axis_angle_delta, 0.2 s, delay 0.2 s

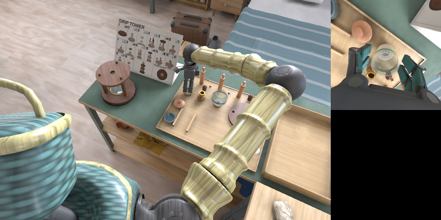R 808 -301 91, -1 0 -100, 99 -15 -1, 80. Camera 1 -215 1065, 54 3 -84, 3 -100 -2

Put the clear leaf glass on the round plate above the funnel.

position: 0.0 0.0 0.1; rotation: -0.26 -0.94 -0.23 0.1; gripper: 4.6
